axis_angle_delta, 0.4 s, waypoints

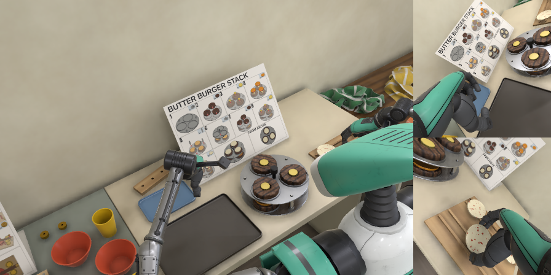R 451 -349 53, 0 0 -100, 90 43 0, 64, tips 15 7 124, 23 86 126, 6 86 125, -10 41 61, -22 40 55. L 469 238 195, 1 0 -100, -87 50 0, 23, tips 17 -21 106, 16 -73 108, 6 -44 74, -10 -40 66, -21 -40 59. Base. Camera -290 501 1038, 71 -29 -64, -46 -88 -11

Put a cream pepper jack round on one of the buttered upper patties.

right position: 5.3 13.8 3.0; rotation: -0.04 0.04 1.00 6.0; gripper: 4.9; thumb: 0.0 0.5 0.0; index: 0.0 -0.2 0.0; middle: 0.0 -0.2 0.0; ring: 0.0 0.0 0.1; little: 0.0 0.0 0.0
left position: 0.0 0.0 0.0; gripper: 2.3; thumb: 0.0 0.0 0.0; index: 0.0 0.0 -0.1; middle: 0.0 0.0 0.0; ring: 0.0 0.0 0.0; little: 0.0 0.0 -0.1
base: 0.0 0.0 0.0
